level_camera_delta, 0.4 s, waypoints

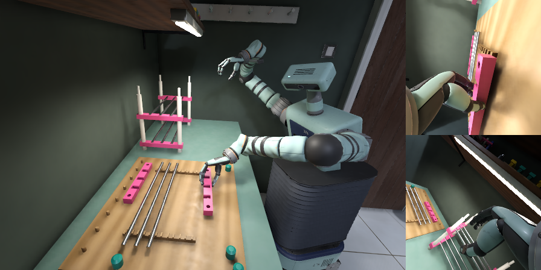R 115 126 942, -39 91 -16, -84 -42 -33, 43, tips 9 10 104, 18 66 105, 3 66 105. L 41 472 579, -23 78 -58, 97 23 -7, 26, tips 14 -23 106, 19 -62 108, 2 -62 110. Base. Camera 512, 2 42 91, 100 -4 0

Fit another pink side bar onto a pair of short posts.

R501500500t500500500i500500500m500499500 L541360504498539500485t500485496i500506500m501507499 B500500500
